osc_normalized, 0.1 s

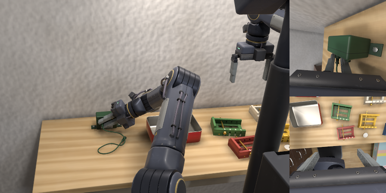R 404 -189 322, 0 0 -100, 0 -100 0, 110. L 628 292 42, 22 83 -51, 0 -52 -85, 16. Base. Camera -542 376 798, 86 -19 -47, -20 -98 3

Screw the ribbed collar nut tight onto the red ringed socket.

[0.000, 0.000, 0.000, 0.000, 0.000, 0.000, -1.00, -0.001, 0.000, 0.003, 0.000, 0.000, 0.000, 0.46, 0.000, 0.000, 0.000]
